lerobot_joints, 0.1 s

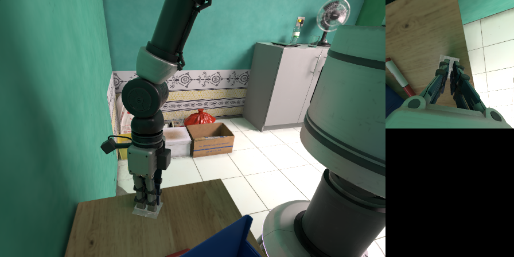R joints -59 86 72 13 21 6, 277 457 582, -5 7 -100, 66 -75 -8, 11. Torso joints 53. Camera -50 585 968, 70 -53 -48, -58 -81 5
{"j1.pos": -59.3, "j2.pos": 85.7, "j3.pos": 72.3, "j4.pos": 12.9, "j5.pos": 20.9, "j6.pos": 6.1, "grip.pos": 9, "t1.pos": 52.6}

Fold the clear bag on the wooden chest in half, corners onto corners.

{"j1.pos": -60.2, "j2.pos": 85.8, "j3.pos": 71.7, "j4.pos": 11.4, "j5.pos": 21.4, "j6.pos": 8.3, "grip.pos": 23, "t1.pos": 52.5}
